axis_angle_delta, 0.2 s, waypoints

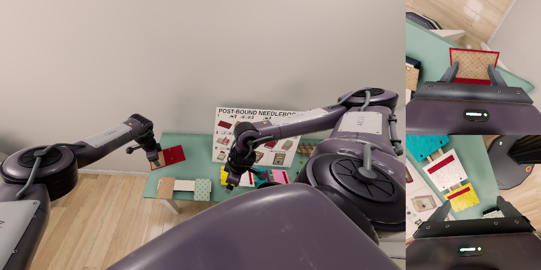R 252 -259 883, 0 0 -100, -60 80 0, 110. L 559 14 815, 0 0 -100, 99 -15 0, 70. Base. Head -29 52. Camera 120 -38 1485, 54 -30 -79, -48 -88 0

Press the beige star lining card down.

right position: 0.5 1.0 -0.1; rotation: 0.14 0.09 0.99 0.5
left position: -0.1 0.0 -0.2; rotation: -0.14 -0.90 -0.42 0.1
head: 0.1 0.0
